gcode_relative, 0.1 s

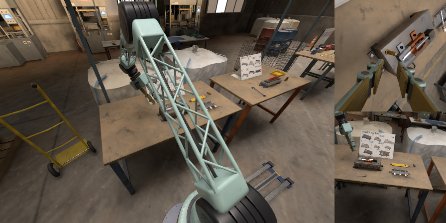R 842 -83 166, -33 -44 -83, -57 -61 55, 34. Base. Camera 56 174 775, 67 -32 -67, -43 -90 0

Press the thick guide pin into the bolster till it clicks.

G91 G1 X0.5 Y0.0 Z1.8 A0.5 B-3.6 C-6.7 S33.8
